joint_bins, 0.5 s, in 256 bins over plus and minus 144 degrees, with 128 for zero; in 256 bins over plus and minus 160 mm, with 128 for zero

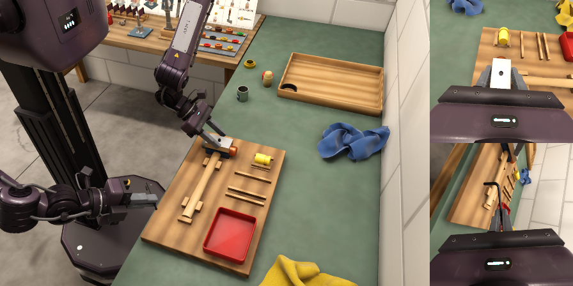R joints -30 20 23 111 -63 -5 103, 396 -227 142, 60 63 -49, 35 35 87, 4. L joints 86 8 -143 105 -41 -65 3, 463 84 89, 76 0 -65, 0 -100 0, 43. Torso joints 814. Base. Camera 715 -612 825, -25 65 -71, 94 35 -1

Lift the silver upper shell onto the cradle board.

128 128 128 128 128 128 128 1 129 131 131 131 124 128 128 78 128 128 128 128
